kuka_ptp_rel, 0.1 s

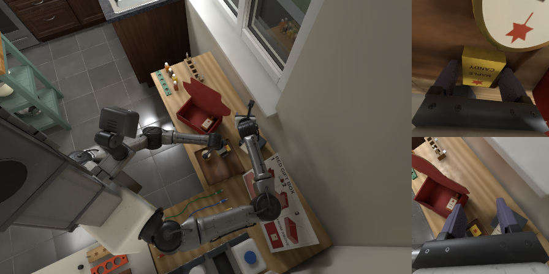R joints 80 43 -78 92 67 -48 -159, 682 -172 307, 64 42 -64, 54 -84 0, 54. L joints 55 -5 -74 59 42 -73 34, 573 -126 29, 25 -14 -96, 48 88 0, 73. Torso joints 417. Base. Camera 114 -374 1333, 33 26 -91, 57 -82 -3

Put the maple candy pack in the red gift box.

R: PTP_REL {A1 -0.01, A2 0.03, A3 0.00, A4 0.05, A5 -0.01, A6 -0.01, A7 0.03}
L: PTP_REL {A1 -0.02, A2 0.05, A3 -0.01, A4 0.07, A5 0.03, A6 -0.04, A7 -0.02}
L: GRIP(71.0)
